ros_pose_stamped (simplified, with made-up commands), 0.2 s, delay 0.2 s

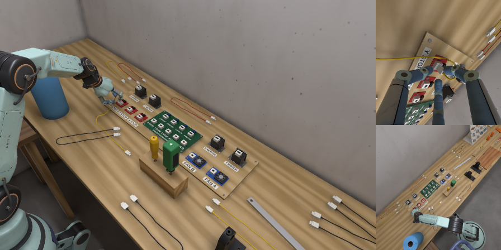R 556 252 919, 50 3 -86, 87 1 50, 26, tips 0 -21 147, 18 11 146, -18 11 147. Base. Camera 64 -654 1679, 55 48 -69, 69 -73 4
pose: {position: {x: 0.5562, y: 0.2522, z: 0.9194}, orientation: {x: 0.677, y: 0.689, z: 0.193, w: 0.174}}
gripper: {position: 0.0259}
thumb: {thumb_x: 0.0000, thumb_y: -0.0210, thumb_z: 0.1467}
index: {index_x: 0.0177, index_y: 0.0105, index_z: 0.1464}
middle: {middle_x: -0.0183, middle_y: 0.0107, middle_z: 0.1469}
base: {forward: 0.0000, left: 0.0000, turn_left: 0.000}

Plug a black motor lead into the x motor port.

pose: {position: {x: 0.5391, y: 0.2463, z: 0.9370}, orientation: {x: 0.575, y: 0.774, z: 0.153, w: 0.216}}
gripper: {position: 0.0260}
thumb: {thumb_x: 0.0000, thumb_y: -0.0207, thumb_z: 0.1467}
index: {index_x: 0.0177, index_y: 0.0104, index_z: 0.1464}
middle: {middle_x: -0.0189, middle_y: 0.0106, middle_z: 0.1467}
